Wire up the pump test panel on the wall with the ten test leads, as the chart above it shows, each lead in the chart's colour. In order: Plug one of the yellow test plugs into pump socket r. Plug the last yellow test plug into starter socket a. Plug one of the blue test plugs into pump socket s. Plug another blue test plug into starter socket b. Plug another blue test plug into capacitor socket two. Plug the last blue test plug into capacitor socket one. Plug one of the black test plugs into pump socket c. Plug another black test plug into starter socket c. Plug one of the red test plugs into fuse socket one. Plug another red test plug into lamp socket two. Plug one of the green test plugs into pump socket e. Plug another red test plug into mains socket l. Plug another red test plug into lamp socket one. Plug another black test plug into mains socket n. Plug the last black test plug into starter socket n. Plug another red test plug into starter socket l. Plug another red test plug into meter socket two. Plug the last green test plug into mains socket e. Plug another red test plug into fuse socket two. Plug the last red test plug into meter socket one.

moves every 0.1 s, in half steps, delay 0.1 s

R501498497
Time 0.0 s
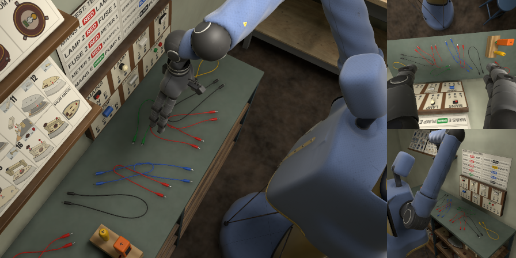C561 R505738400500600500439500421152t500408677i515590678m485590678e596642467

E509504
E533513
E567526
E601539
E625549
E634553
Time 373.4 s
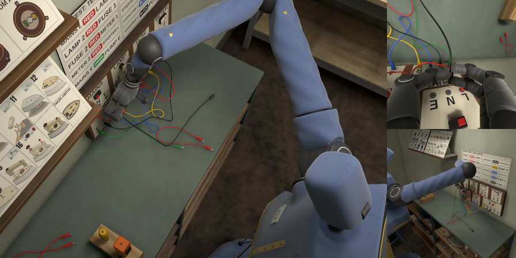C561 R449808431467593485458471414001t500486659i515508660m485511660e577703483

R474518507e477516498
R481516503e483514499
R487510501
R494504500
hold
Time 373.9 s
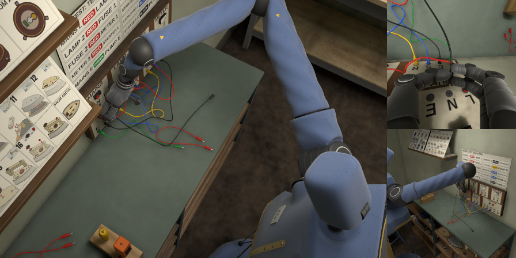C561 R444812432466593485458471414001t500486659i515508660m485511660e573705483

R500498497
hold
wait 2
R500496497
R497490500
R494486502
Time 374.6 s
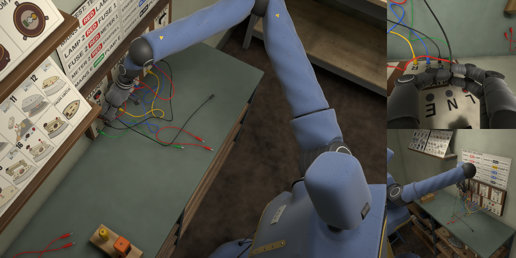C561 R443811432466593485458470414001t500486659i515508660m485511660e573705482

R490490504
R488496505
R488498505
R491498502
R494500500
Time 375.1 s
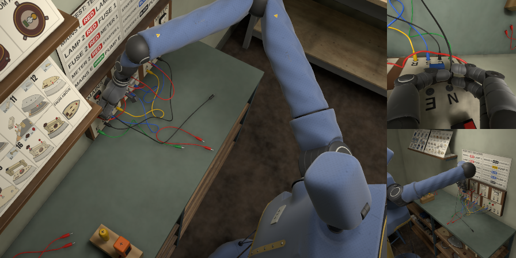C561 R440811434466593485458470414001t500486659i515508660m485511660e571705482

hold
R499498498
hold
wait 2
R499494498t500510495i500492496m500492496
R499492498500502503500t500508495i500493496
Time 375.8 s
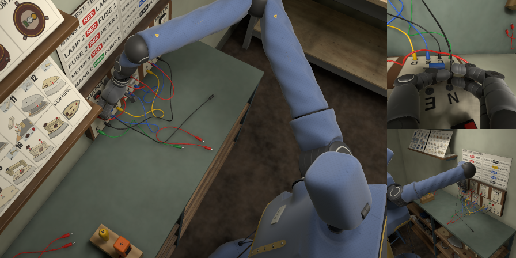C561 R440811434466593485458471414001t500486659i515508660m485511660e571705482

R499488498502504506500t500508496i500494497m500493497
R500486500502506509500t500507496m500494497
R497486500502506509500i500495497
R494486502502506509500t500507496m500494497
R494486502502504509500
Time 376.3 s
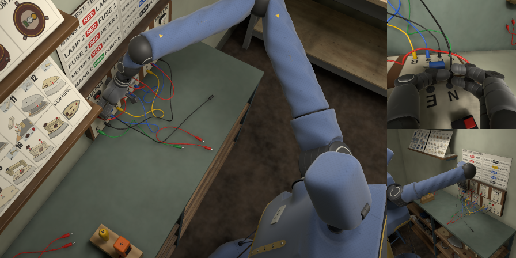C561 R440810434461591488456469415002t500485660i515508660m485511661e573706483

R494486502t500507496
hold
R494490500m500495497
Rt500507496
Ri500496498
